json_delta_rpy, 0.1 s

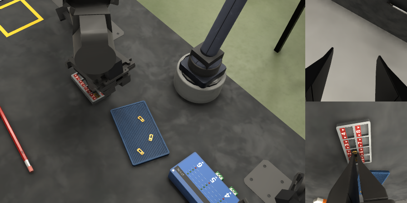R 180 -118 872, -2 20 -98, -100 2 2, 5. L 285 269 997, 84 -32 -44, 17 92 -35, 75. Camera 437 245 1457, -45 -36 -82, -73 67 10

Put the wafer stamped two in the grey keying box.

{"right": {"position": {"x": 0.5, "y": 0.8, "z": 0.0}, "rotation": {"roll": 0.3, "pitch": -0.2, "yaw": 0.1}, "grip": 0.06}}
